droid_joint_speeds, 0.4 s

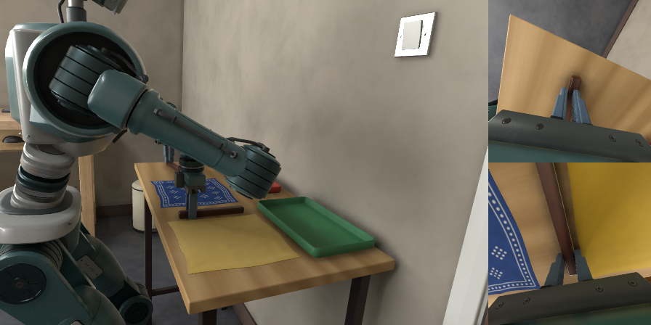R joints 62 17 -91 117 61 -94 101, 285 -5 16, 1 0 -100, -2 -100 0, 21. L joints 75 93 -97 100 86 -66 -74, 333 525 32, 3 1 -100, 99 16 3, 11. Torso joints 382. Base. Camera 54 -824 376, 41 88 -24, 91 -40 7

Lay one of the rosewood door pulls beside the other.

[0.00, 0.00, 0.00, 0.00, 0.00, 0.00, 0.00, 1.00, 0.00, 0.00, 0.00, 0.00, 0.00, 0.00, 0.00, 1.00, 0.000, 0.000, 0.000, 0.000]
